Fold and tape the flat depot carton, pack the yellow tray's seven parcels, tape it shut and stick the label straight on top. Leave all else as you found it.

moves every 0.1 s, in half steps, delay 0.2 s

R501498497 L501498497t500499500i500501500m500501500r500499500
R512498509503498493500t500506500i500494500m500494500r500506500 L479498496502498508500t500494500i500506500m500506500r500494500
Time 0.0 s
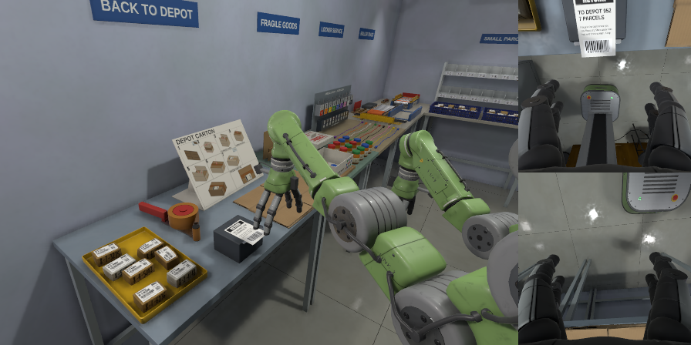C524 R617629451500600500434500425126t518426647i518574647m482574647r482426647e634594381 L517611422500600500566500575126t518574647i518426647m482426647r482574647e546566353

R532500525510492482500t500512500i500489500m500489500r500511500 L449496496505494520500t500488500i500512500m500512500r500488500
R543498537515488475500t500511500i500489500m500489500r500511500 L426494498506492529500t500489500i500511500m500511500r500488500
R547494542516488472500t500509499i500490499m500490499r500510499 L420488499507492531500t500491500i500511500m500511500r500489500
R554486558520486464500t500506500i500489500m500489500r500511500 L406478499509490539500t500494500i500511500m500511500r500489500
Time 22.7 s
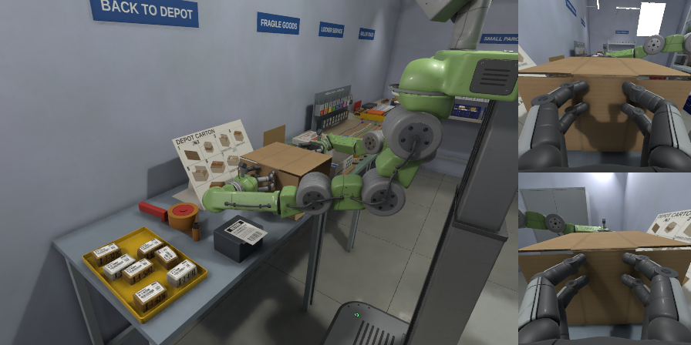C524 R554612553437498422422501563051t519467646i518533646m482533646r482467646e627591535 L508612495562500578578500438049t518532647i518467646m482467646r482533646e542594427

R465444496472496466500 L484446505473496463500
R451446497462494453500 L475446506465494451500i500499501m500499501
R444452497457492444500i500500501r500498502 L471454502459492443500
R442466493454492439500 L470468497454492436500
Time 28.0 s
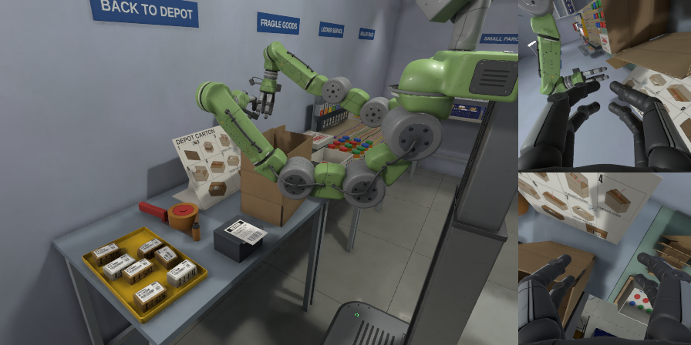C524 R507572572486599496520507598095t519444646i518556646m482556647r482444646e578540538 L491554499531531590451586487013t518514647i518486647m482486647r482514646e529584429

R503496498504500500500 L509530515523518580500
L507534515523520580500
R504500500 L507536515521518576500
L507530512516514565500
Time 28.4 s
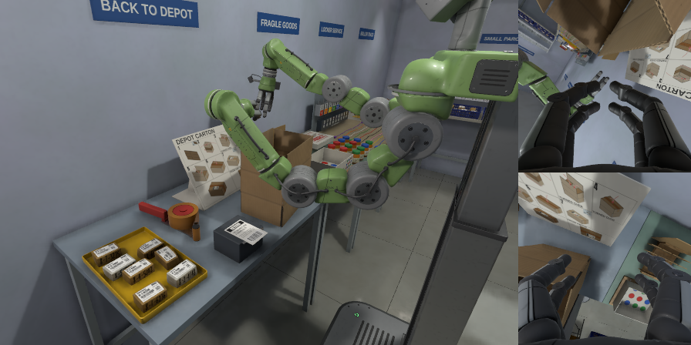C524 R506570572487599503520500598095t519444646i518556646m482556647r482444646e577538536 L492560502524532592411544508013t518514647i518486647m482486647r482514646e532590430

L507522508511510549500
L505512504507506526500
hold
Le489504505
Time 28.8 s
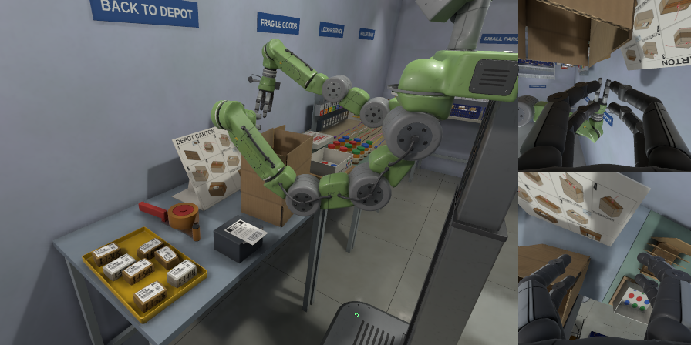C524 R506570572487599503521500598095t519444646i518556646m482556647r482444646e577539536 L493566504520531593402502520013t518514647i518486647m482486647r482514646e536598430

hold
hold
hold
hold
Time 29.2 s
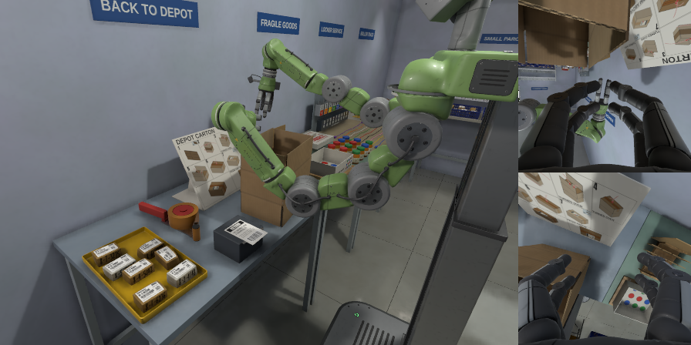C524 R506570572487599503521500598095t519444646i518556646m482556647r482444646e577539536 L493567505520531593402501521013t518514647i518486647m482486647r482514646e535599430

R506500499
R509500499
hold
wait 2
B499502498
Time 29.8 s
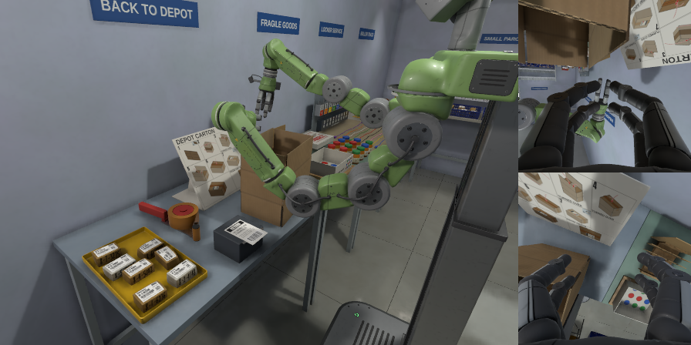C524 R507570573487599503521500598095t519444646i518556646m482556647r482444646e577539536 L493567505520531593402501520013t518514647i518486647m482486647r482514646e535599430

B495509494
B489519487
B483530480
B478539474
B473547469
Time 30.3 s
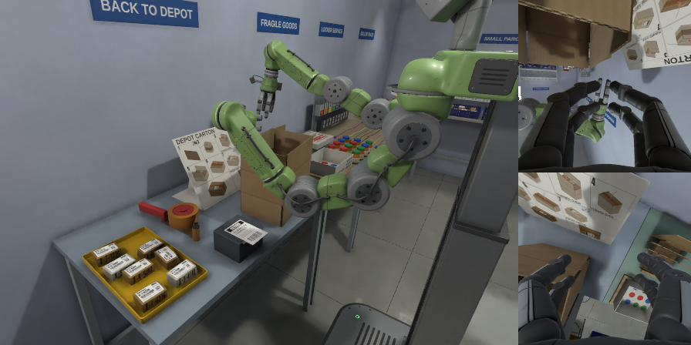C524 R509571572487599502522501597095t519444646i518556646m482556647r482444646e579539532 L494567505522532592403501522013t518514647i518486647m482486647r482514646e535599428

B470552465
B469556462
B469558460
B469558460
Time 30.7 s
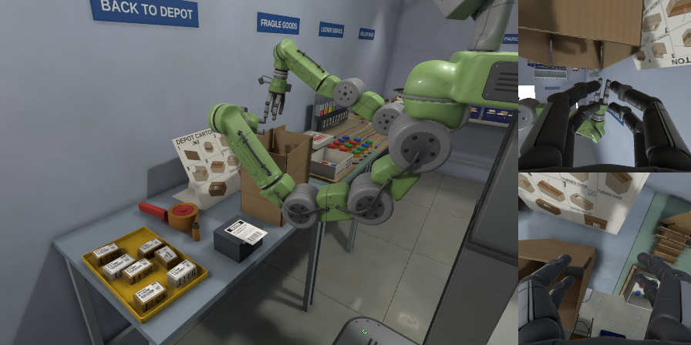C524 R519570559487599504531500595095t519444646i518556646m482556647r482444646e585539515 L497566493530531590405501531013t518514647i518486647m482486647r482514646e532599415

B469556462
B471552465
B474546469
B478539474
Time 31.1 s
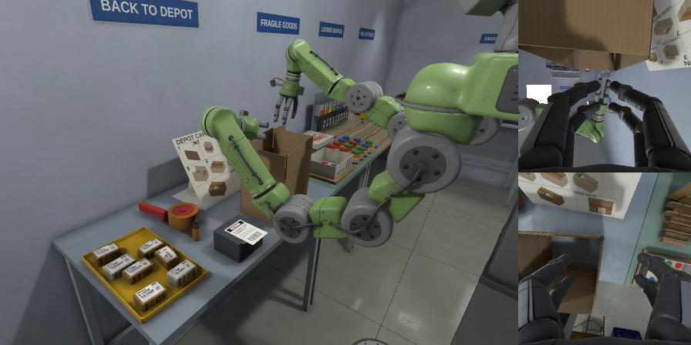C524 R530570544488599505542500591095t519444646i518556646m482556647r482444646e590539493 L500567481540531586409501542013t518514647i518486647m482486647r482514646e526599399

B483530479
B489520486
B495510493
hold
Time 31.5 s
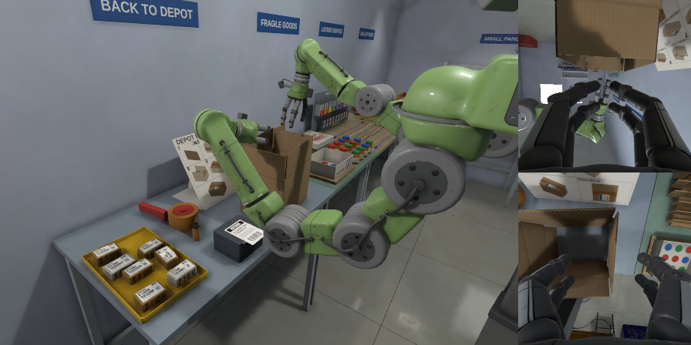C524 R536570532488599507549500587095t519444646i518556646m482556647r482444646e592539477 L502566472547531583413501549013t518514647i518486647m482486647r482514646e520599389

hold
hold
hold
hold
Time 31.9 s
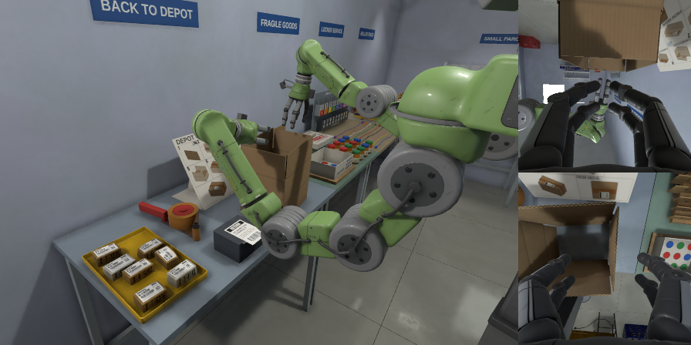C524 R537570532488599507550500587095t519444646i518556646m482556647r482444646e592539475 L502567472548531582413501550013t518514647i518486647m482486647r482514646e519599388

hold
hold
hold
hold
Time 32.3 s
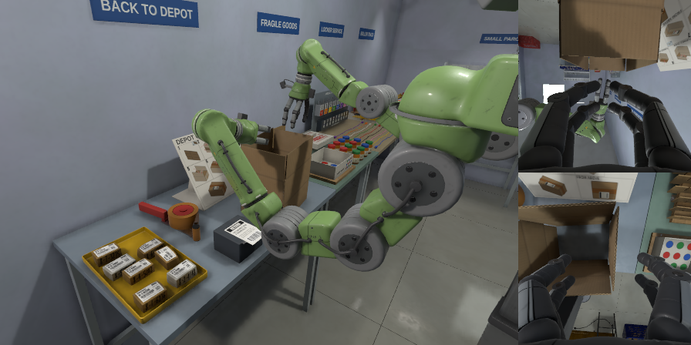C524 R537570531488599507550500587095t519444646i518556646m482556647r482444646e592539474 L502566471548531582413501550013t518514647i518486647m482486647r482514646e519599387

R502528492 L509530506t500498500i500502500m500501500r500499500
R500558484499500498500 L512562512t500495500i500505500m500505500r500496500
R499576482 L513580513501500502500t500495500i500505500
R496570481 L513576518t500495500i500506500m500505500r500495500
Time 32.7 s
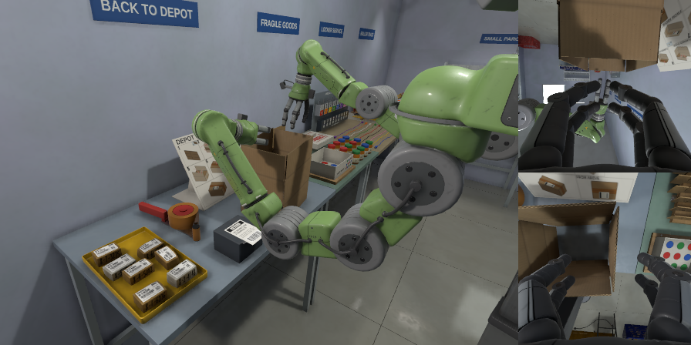C524 R537572531488599507550500587095t519444646i518556646m482556647r482444646e592541474 L502569472548531582413501550013t518514647i518486647m482486647r482514646e520600387

R494544478 L518548526t500495500i500506500m500505500r500495500
R492512475 L524518535t500495500i500506500m500505500r500495500
R490496471 L527508540m500505500r500495500
R487498468 L529518543t500495497i500508496m500507497r500494497
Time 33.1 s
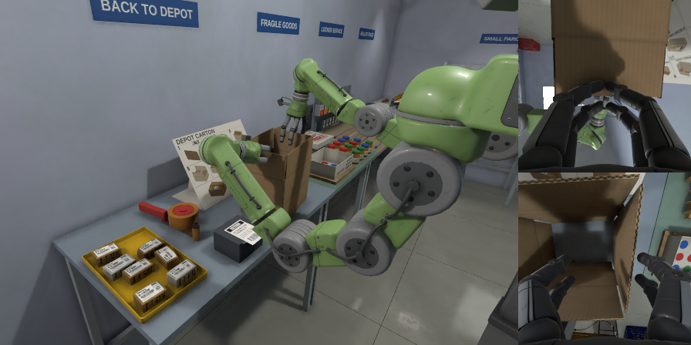C524 R535586527489599506550500587095t519444646i518556646m482556647r482444646e592553471 L505584476548531582414501550000t518508647i518492647m482491647r482509647e526607386

R483502464 L526532538t500494497i500507497m500506497r500494497
R478506460m500498500 L520542530i500507497m500506497
R476514456i500494501 L513548518500500500500t500489496i500513495m500513494r500487495
R476522456i500492502m500495501e490510476 L508548509t500478488i500529483m500528483r500472483
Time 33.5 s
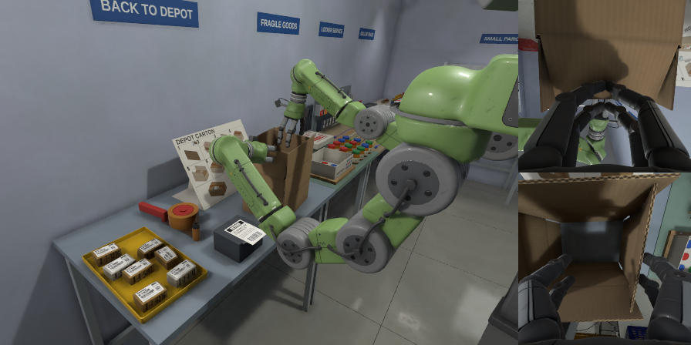C524 R532586521489599506550500586100t519444646i518561646m482559646r482444646e591554468 L510587485548531582414500550000t518507647i518495646m482494647r482507646e529608389

R477530458m500493501e493512476 L501544502t500468479i500541468m500541468r500460469
R478538460i500491502m500492501 L498538497t500468478i500542467m500541467r500459468
R480544468i500491501m500491501 L497530495
R484544474m500491501 L500520496m500540468r500460469
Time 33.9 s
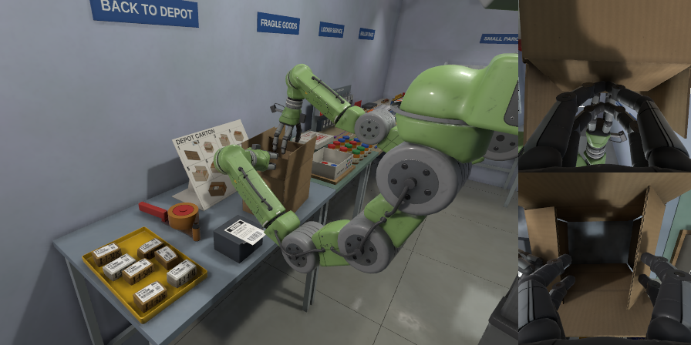C524 R528590513489599507550500586099t519444646i518559646m482561646r482444646e589556463 L512595487548531582414499551000t518505647i518496646m482496646r482505646e532610388

R491544482m500491501
R496540486i500499500m500490501
R498532492i500504499m500490501
R500526496m500491502 L501500497
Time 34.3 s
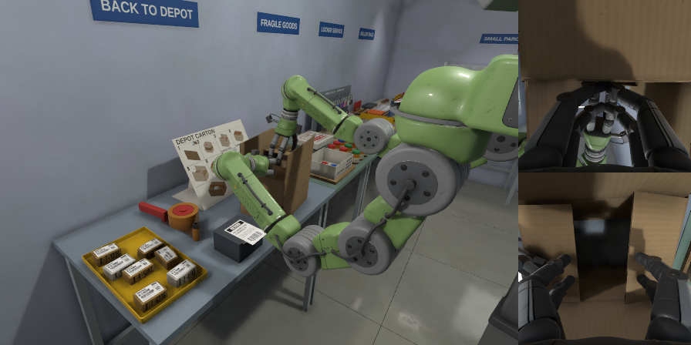C524 R524599508489599507550499587091t519444646i518551647m482559646r482444646e588563459 L511599487548530582414500550000t518505647i518496646m482496646r482505646e532612387

Ri500504500 L499474498t500471481i500539471m500538472r500463473
L495444499496500498500t500475485i500533478m500532478r500468479
Rm500496501 L483422503484502486500t500473482i500537473m500536474r500465475
Rm500498501r500498501 L471414506474502476500t500470480i500540469m500539470r500462471
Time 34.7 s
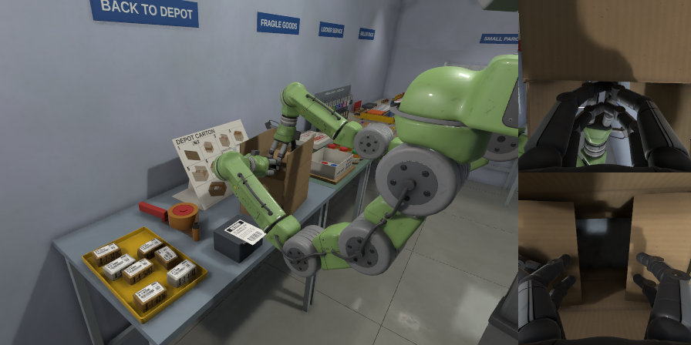C524 R524604507489599507550500587094t519444646i518555647m482553647r482445646e589566458 L511598487548531582414500550000t518505647i518496646m482496646r482505646e532611387

L456414513467502469500t500469479i500541467m500540468r500460469
R502506499m500500501 L446422519465502470500
Rm500501500r500497500 L433442532475502478500t501469478
Rm500502499 L425466546486500488500t501474483i500535475m500534475r500467476
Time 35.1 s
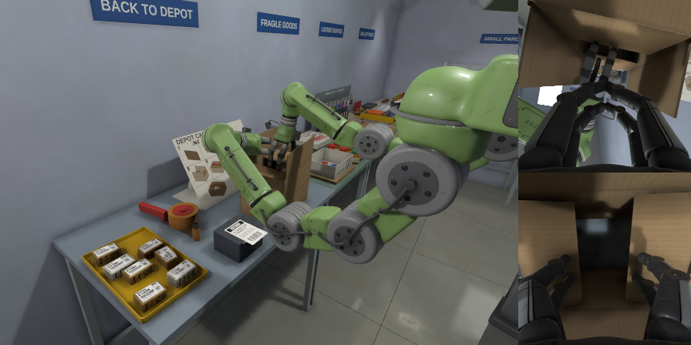C524 R524604507489599506550500587096t519444646i518556647m482552648r482445647e589566458 L505581488554536576416522550000t518505647i518496646m482496646r482505646e521597396

Rm500502499 L431484544t500481488i500527483m500526483r500475484
Rm500503499r500496499 L449492536t500488493i500517490m500516490r500484491
Rm500504500 L472496519t500495497i500507496m500506496r500494497
Rm500504500 L491500505501498502500t500498498i500502498m500501498r500499498
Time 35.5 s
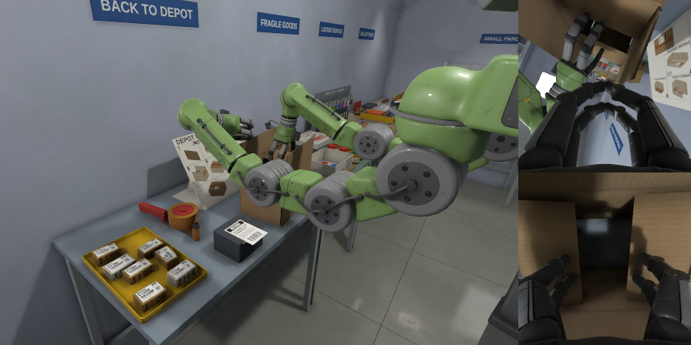C524 R523604507489599506550500587096t519444646i518556647m482552647r482445647e589566458 L490572497560539570420538547000t519505646i518496646m482495646r482505646e508574405

Rm500505500 Lt500498499i500502499r500499499
Lt500498498m500502499r500499499
Rm500505499
hold
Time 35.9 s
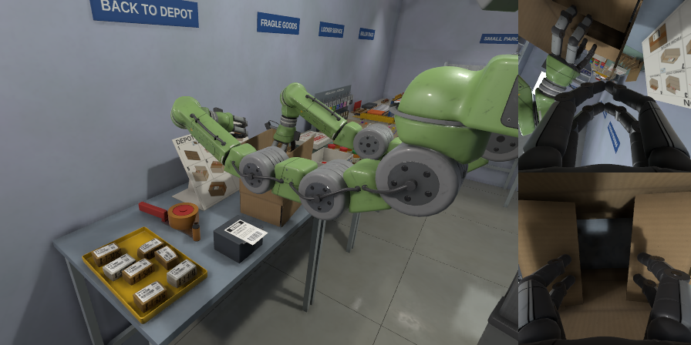C524 R523604507489599506550500587096t519444646i518556647m482554647r482444647e589566458 L486572499560539570420538547000t518507646i518494646m482493645r482507645e506568407

L505498501m500503499
Lr500498499
hold
R504502500
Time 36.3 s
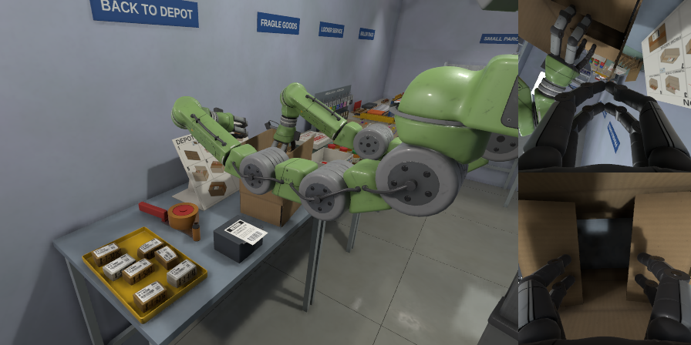C524 R523604507489599506550500587096t519444646i518556647m482556646r482443646e589566458 L487572499559539570420537547000t518507646i518494646m482493646r482507645e506569407

Lm500503499
Lr500497499
Rr500499500
Rm500502500 L502504499
L498512501
L497516499500502500500
L502516499
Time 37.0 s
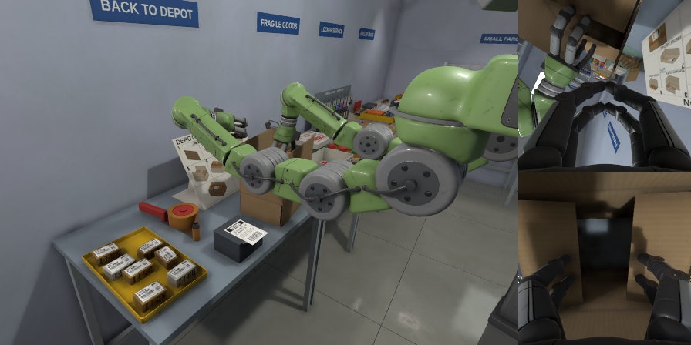C524 R523604507489599506550500587096t519444646i518556647m482557646r482443646e589566458 L486573499559539570420537547000t518507646i518494646m482494646r482507645e506569407

L503518498m500504499
L505516497
L512512493
L525508487t500494498i500510496m500510496r500490496
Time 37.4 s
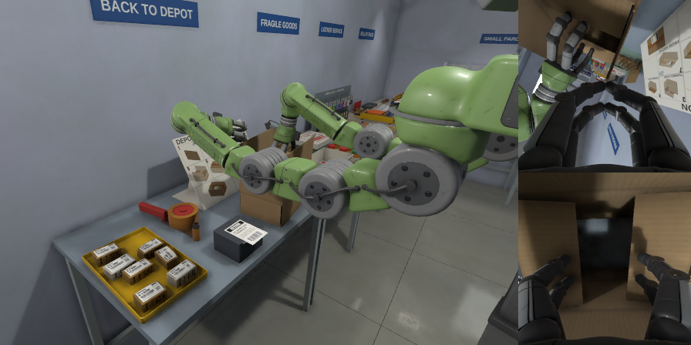C524 R523604507489599506550500587096t519444646i518556647m482557646r482444646e589566458 L486576500560539570420537548000t518507646i518494646m482494646r482507645e506569407

L534510482t500483491i500525485m500525485r500475486
Rm500501500 L535514481t500473483i500538471m500537472r500462473
Rm500501501r500500501 L535518481t501471480i500540468m500540468r500461469
L534522482t501471481m500539469r500461470
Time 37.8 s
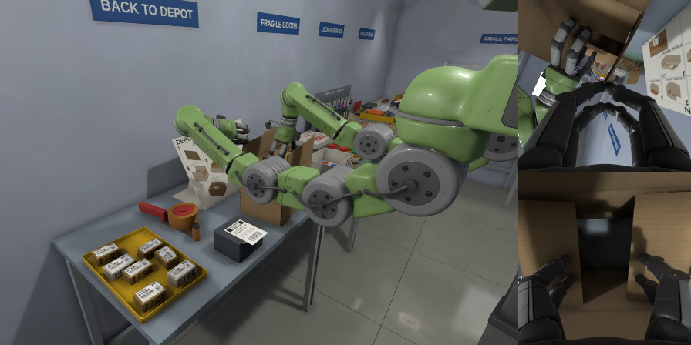C524 R524604507489599506550500587096t519444646i518556647m482557646r482444646e589566458 L490578497560539570420537547000t518505645i518496646m482495646r482506645e508576405

L534526482
L531530481
L524526485m500540469
Rm500500499 Lt502475483i500542467
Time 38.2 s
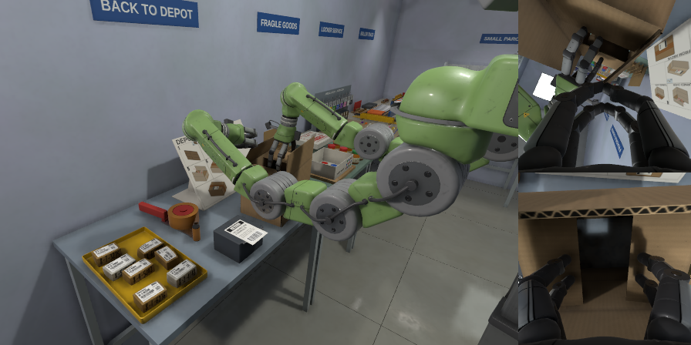C524 R524604507489599506550500587096t519444646i518556647m482557647r482443647e589566458 L496580494559539570420537547000t517501644i518495646m482496645r482505645e513584402

Rr500501499 Lt502474483
Li500543466
Li500544465
R503484501t500505500i500495499m500494500r500505500
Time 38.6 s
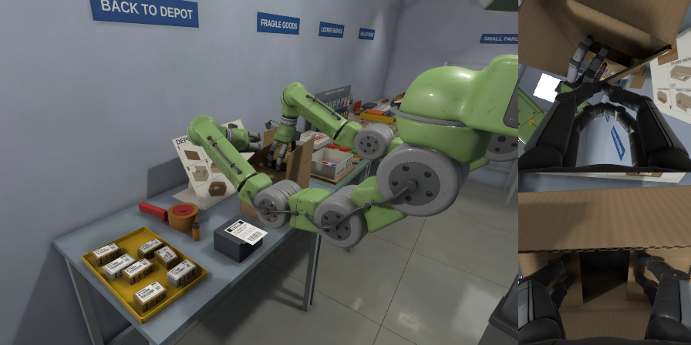C524 R524604507489599506550500587096t519444646i518556647m482557646r482443647e589566458 L499583492560539570420537547000t517500643i518493647m482496645r482505645e515588401

R503450501500500500500t500511500i500490499m500488500r500510500 Lt502478484
R506422499505486497500t500511500i500489500m500486501r500514501
R514408496515462493500i500487500m500487500r500514500
R522408494523440491500t500504500i500487500m500487500r500513500
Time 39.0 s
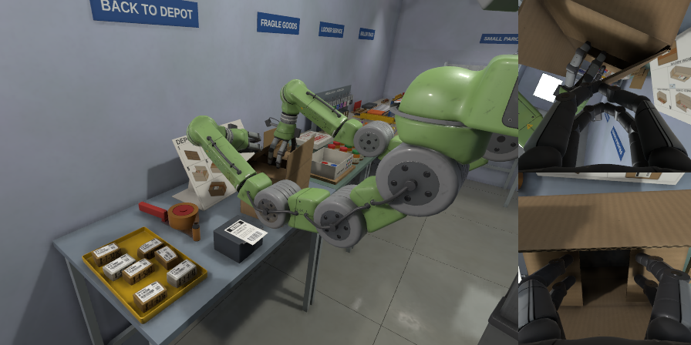C524 R523599507489599506550500587086t519449647i518551646m482552646r482447646e588562459 L499583492560539570420537547000t517497643i518492648m482496645r482505645e515588401

R525420492529424490500t500503500i500488500m500488500r500512500e508480479 Li500546463
R530432491530418489500t500505500i500488500m500488500r500512500e517490474
R537442492531418486500t500508500i500488500m500488500r500512500e526496473
R544462492529424487500t500512500i500488500m500488500r500512500e534512472 Le499498503
